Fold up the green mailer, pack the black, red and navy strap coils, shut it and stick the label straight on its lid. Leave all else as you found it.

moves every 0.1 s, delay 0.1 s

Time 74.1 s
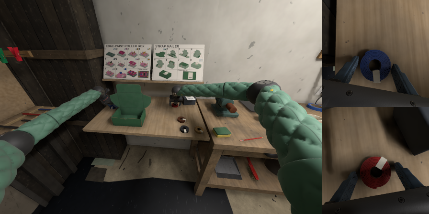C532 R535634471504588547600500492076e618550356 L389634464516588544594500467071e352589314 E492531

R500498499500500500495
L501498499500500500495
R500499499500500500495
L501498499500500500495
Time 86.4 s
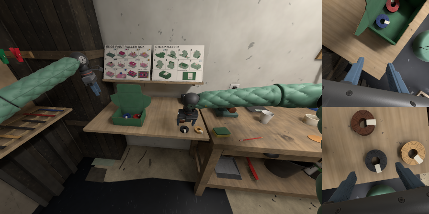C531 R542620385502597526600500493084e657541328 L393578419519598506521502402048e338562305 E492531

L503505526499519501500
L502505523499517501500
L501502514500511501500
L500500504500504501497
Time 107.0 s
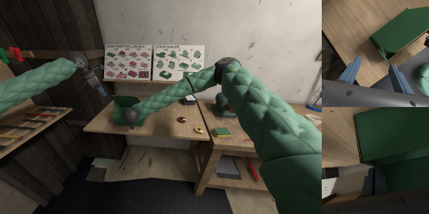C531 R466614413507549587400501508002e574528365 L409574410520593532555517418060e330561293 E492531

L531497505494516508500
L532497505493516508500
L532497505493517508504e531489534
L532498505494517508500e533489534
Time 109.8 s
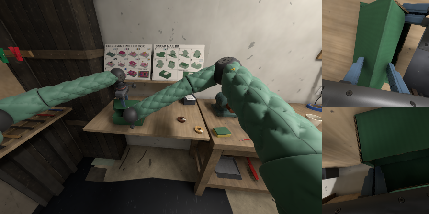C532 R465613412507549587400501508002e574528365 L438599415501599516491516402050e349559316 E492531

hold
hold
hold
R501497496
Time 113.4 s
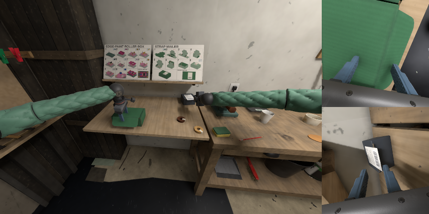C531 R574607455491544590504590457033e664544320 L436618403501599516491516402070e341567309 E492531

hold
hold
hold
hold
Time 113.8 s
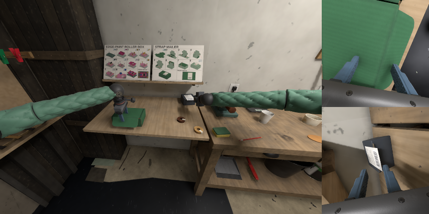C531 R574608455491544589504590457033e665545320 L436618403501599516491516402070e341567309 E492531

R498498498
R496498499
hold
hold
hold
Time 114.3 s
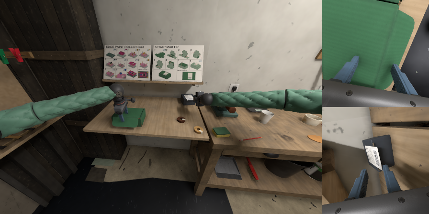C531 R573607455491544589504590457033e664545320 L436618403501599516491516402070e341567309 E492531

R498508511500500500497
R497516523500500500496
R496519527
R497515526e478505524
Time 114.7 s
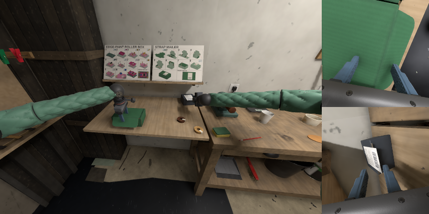C531 R573611460491544589504590456029e661546324 L436618403501599516491516402070e341567310 E492531

R497510523
R497504520500500500495
R498498513
R498492506
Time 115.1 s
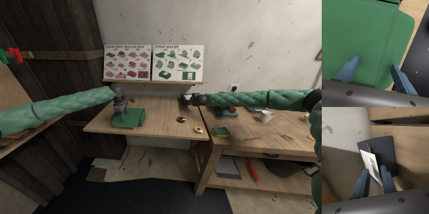C531 R572617471491544589504590456024e654548331 L436618403501599516491516402070e341567309 E492531

R499492501
hold
hold
R500498499500500500495
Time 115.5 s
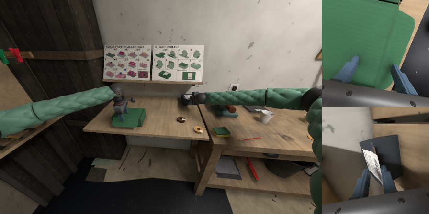C531 R572615473491544589504590456024e654547332 L436618403501599516491516402070e341567309 E492531

hold
R499498499
R499499499500500500495
hold
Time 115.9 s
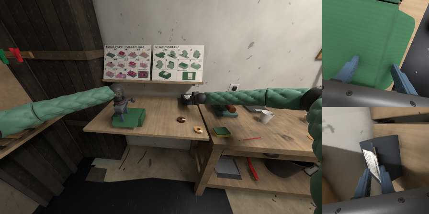C531 R572615473490544589504590456014e654547332 L436618403501599516491516402070e341567309 E492531

R499498499501500500496
hold
R499498498500500500497
hold
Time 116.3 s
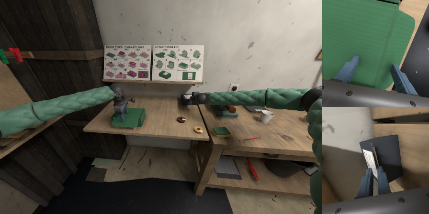C531 R572615473490543590504590457004e654547331 L436618403501599516491516402070e341567309 E492531

R499498499500500499497
hold
R499498499500500500500
R500497499
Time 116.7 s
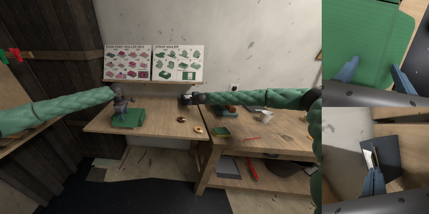C531 R571615472490544589504590456000e654547331 L436618403501599516491516402070e341567309 E492531

R500489496
R500480491
R501472483e504486494
R501470479 L500505498
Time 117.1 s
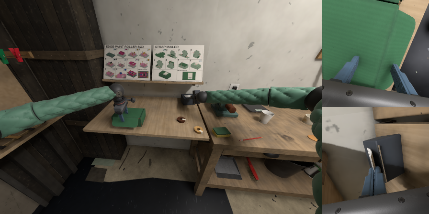C531 R572610470490544589504590456000e655546330 L436618403501599516491516402070e341567309 E492531

R501480485
R499492495
hold
hold
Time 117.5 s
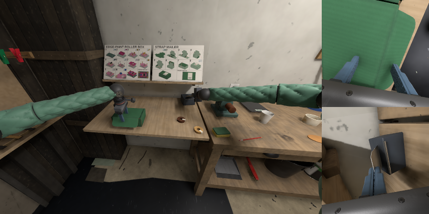C531 R572603466490544589504590456000e659541326 L436618403501599516491516402070e341567310 E492531

L500499497496500500504
L500493497494500500508
L500485497493500500500
L499479499494500500500
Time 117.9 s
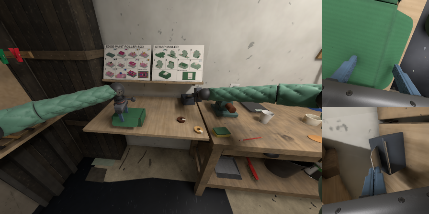C532 R572604465490544589504590456000e659541325 L436617402501599511491511401078e342567310 E492531

L499478501495500501500
L500479503496500501500
L501480505495500500500
L500482507495500500500
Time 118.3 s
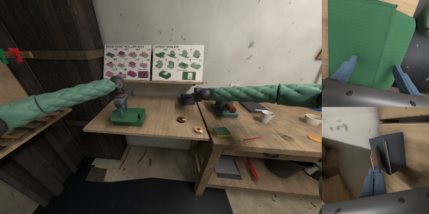C532 R572603465490544589504590456000e659541325 L436608403500600504491504400078e345563313 E492531

L500483509496500500500
L500485508496500500500
L499490504
hold
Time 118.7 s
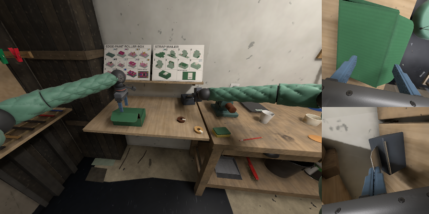C532 R572604465490544589504590456000e659541325 L437602407500600497491497400078e349560317 E492531

hold
R499498498 L499499499
hold
hold
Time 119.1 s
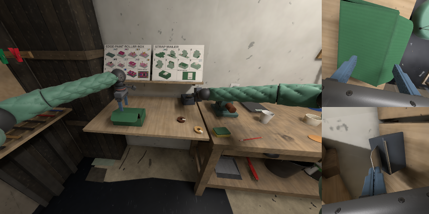C532 R572603465490544589504590456000e659541325 L437601407500600497491497400078e349560317 E492531

L498500499
hold
hold
hold
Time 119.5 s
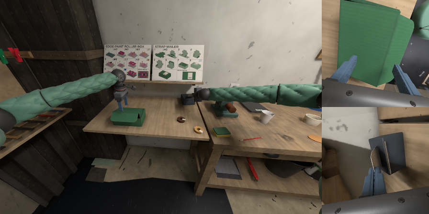C532 R572604465490544589504590456000e659541325 L436602407500600497491497400078e349560317 E492531

L498504491508500500511
L497509484516500499523e479508480
Re494504507 L495511480519500498500e475510474
L496511480519500498509
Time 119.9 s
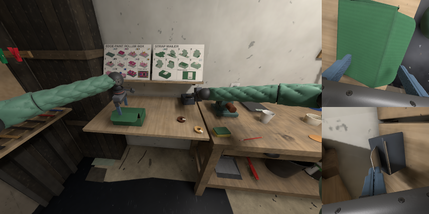C532 R572603465490544589504590456000e659541325 L435604403500599512491512401101e344560312 E492531

L498512483517500498500
L498515486515500498500
L499517495510500499500
L500518502
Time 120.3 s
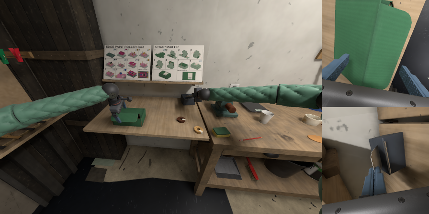C531 R572604465490544589504590456000e659542325 L435610398503594535492535407109e334566301 E492531

L500512503
L499503501500500500494
L499498500
L499497501
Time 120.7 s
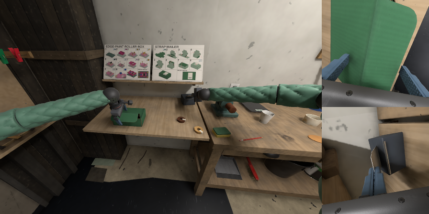C532 R572604465490544589504590456000e659542325 L435615399503593537492537407103e334569300 E492531

L499497502500500500495
L500496502
L500494503501500499500
L500492504501500499496
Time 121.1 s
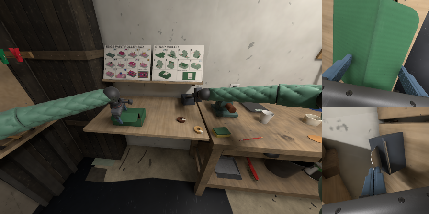C531 R572604465490544589504590456000e659542325 L435614400503593537492537407098e334568301 E492531

L500492505502500500500
L500492506502500500497
L500493507
L500493507501500500497
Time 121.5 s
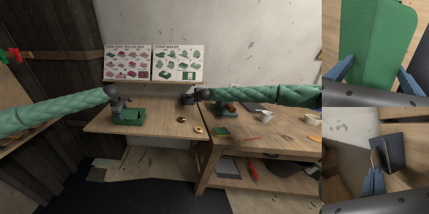C531 R572604465490544589504590456000e659542325 L435611403503592539492539408092e335568302 E492531

L500494508
L500495508500500500496e506498508
L500496508
L500497507501500500495
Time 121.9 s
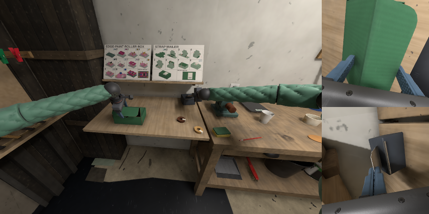C531 R572603465490544589504590456000e659542325 L436608407503592540492540409087e336566304 E492531

L500496507503500500500
L500498506505500499495
L499499506507500499500
L499500506508500499495
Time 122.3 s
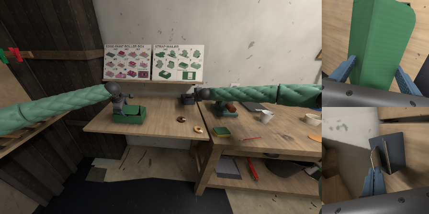C531 R572603465490544589504590456000e659542325 L436607410504589546492546412081e337566304 E492531

L499499505509500499500
L500499504509500499495
L500499505511500499500
L500501504512500499495
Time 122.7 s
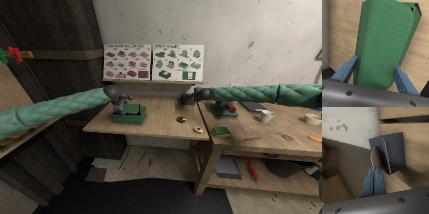C531 R572603465490544589504590456000e659542325 L436607413505581558493559419074e335568302 E492531

L500500502508500499500
L499500500502500500495
L499499499
L499501498499500500500
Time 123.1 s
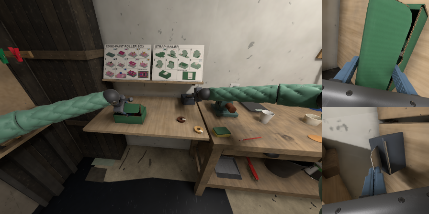C531 R572603465490544589504590456000e659542325 L436607414506574567493567426070e334571300 E492531

hold
L499501498498500500495
hold
L499501497498500500500
L499501498499500500500
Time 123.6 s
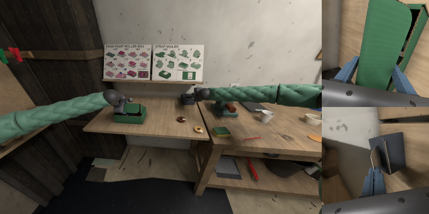C531 R572603465490544589504590456000e659542325 L436607414506574567493567426069e333571300 E492531

L499500500503500500500
L500498503507501499500
L500497505510501499500
L500496507511500499500e501510499
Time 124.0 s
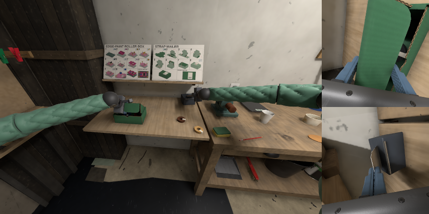C531 R572603465490544589504590456000e659542325 L436606416507566575494575434065e332574298 E492531

L500495508513500499500e501510499
L500495506514500499500
L500497502510500499500
L500497500
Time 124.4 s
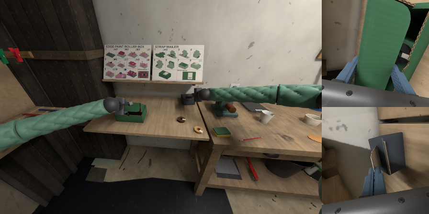C532 R572604465490544589504590456000e659542325 L437606419507554584495584447065e332578296 E492531

hold
hold
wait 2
L498498498
L498497498
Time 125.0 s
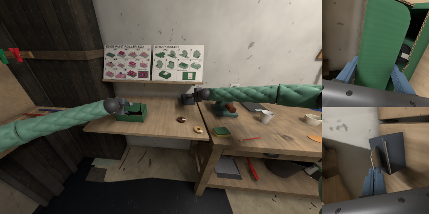C532 R572604465490544589504590456000e659542325 L437606419508552585495585448065e332579296 E492531

hold
hold
hold
L500500503496500500500
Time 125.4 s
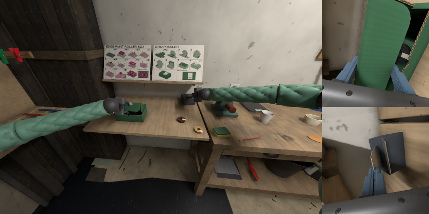C532 R572604465490544589504590456000e659542325 L437606419508552585495585448065e332578296 E492531

L500501508492500501500
L501501510490500501500
L501501509491500501500
L500500505494500500500
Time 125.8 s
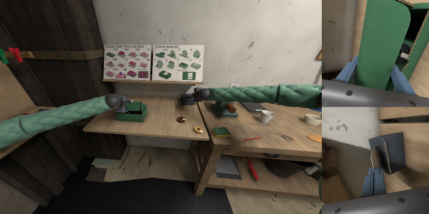C532 R572604465490544589504590456000e659542325 L437607422507562578494578438065e334576299 E492531

L499499500497500500503
L498497497494500500500
L498496495489501501506
L499495495486501501500
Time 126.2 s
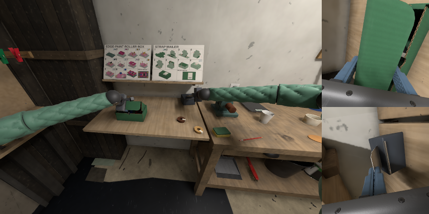C531 R572603465490544589504590456000e659542325 L437606423507571570493570429072e336572303 E492531

L500496495485500501503
L500495495485500501500
L500494495486500502504e512487515
L498493496487500502500
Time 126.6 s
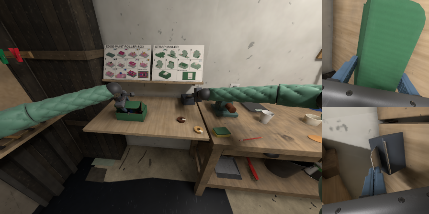C532 R572603465490544589504590456000e659542325 L437605421505585553491553416079e340566307 E492531

L498494496487500501500
L499494496487500501500
L499493497486500501506
L499493497487500501500
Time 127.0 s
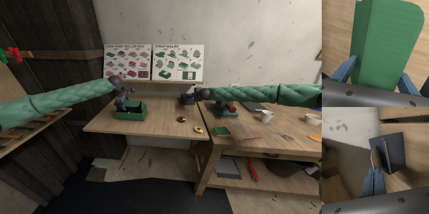C532 R572603465490544589504590456000e659542325 L437603420504592538490538408085e343562311 E492531

L500494496486500502515
L498494494485500502500
L499492493483500502507
L498491494482500502500
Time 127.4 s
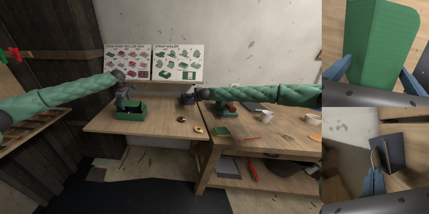C532 R572603465490544589504590456000e659542325 L436601418502599517490517402107e348559316 E492531

Re494501507 L500492497482500502500e527493522
L499493500481500502500e531493525
L500492504481500502495e534494525
L500494507482500502500e538490527
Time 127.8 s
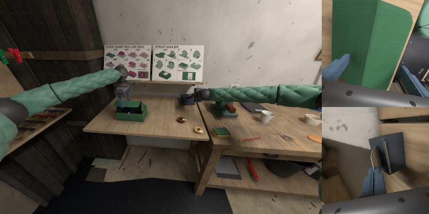C532 R572605465491544589504590456000e659543325 L436599418499599489489489401107e357557323 E492531

L500497508484500502500e537488524
L500495505491500501500e525490515
hold
hold
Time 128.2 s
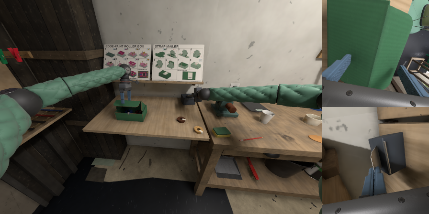C532 R572604465490544589504590456000e659542324 L437597421497596471490470405102e367550330 E492531

L498499498500500500497
hold
hold
hold
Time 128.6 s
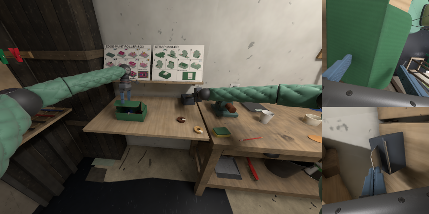C532 R572604465490544589504590456000e659542325 L437597421497596471490470405099e368550331 E492531

hold
hold
L500506506495500500506e523496513
L501513513490500501500e538490520
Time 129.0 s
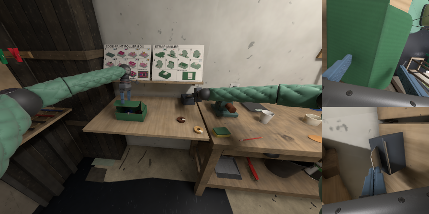C532 R572604465490544589504590456000e659542325 L437597421497595470490470405099e368550331 E492531

L502511510492500501500e534491518
L501505503498500501496e518496509
L498501499503500500500e506501503
L498500498505500499495e502501500
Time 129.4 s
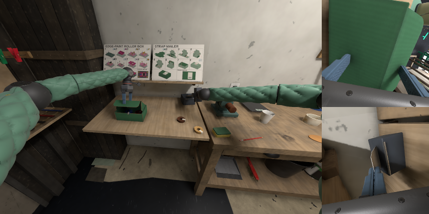C532 R572604465490544589504590456000e658542324 L437602425495593463490462408101e375544334 E492531

L498501499506500499496
L500502500506500499500
L500503501506500499496
L500503501506500500500
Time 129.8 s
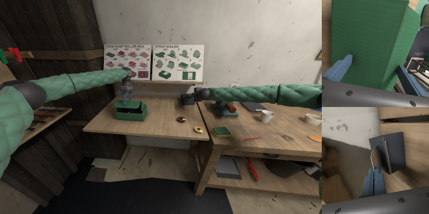C532 R572603465490544589504590456000e659542325 L437603425497595470490469405093e373543333 E492531

L499502500506500500496
L499501500505500499500
L499500500504500499496
L500501501504500499500
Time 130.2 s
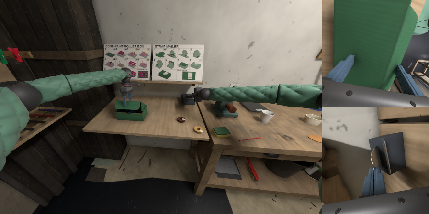C532 R572603465490544589504590456000e659542325 L437604426497597477490477403085e370544331 E492531

L500501501505500499496
L499501501504500500500
L499500500504500500496
L499500500
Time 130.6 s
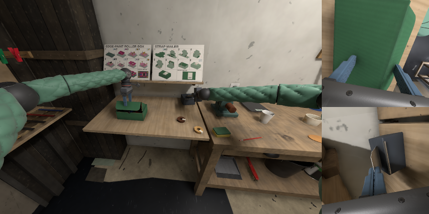C532 R572603465490544589504590456000e659542325 L437605427498598482490482402077e368544330 E492531

L499500501503500499496
L500501501503500499500
L499501501503500500496
L499500501503500500500
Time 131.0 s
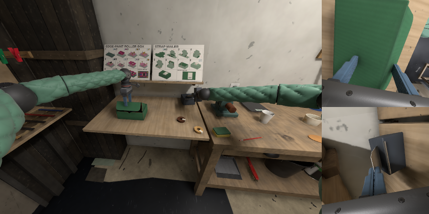C532 R572603465490544589504590456000e659542325 L437606428498599487489487401070e366544329 E492531

L500499501502500500496
L500500501502500500500
L500500501502500500497
hold
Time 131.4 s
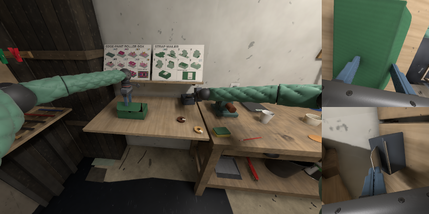C532 R572603465490544589504590456000e659542325 L438606429498599490489489401063e366544329 E492531

L499499500
hold
hold
hold
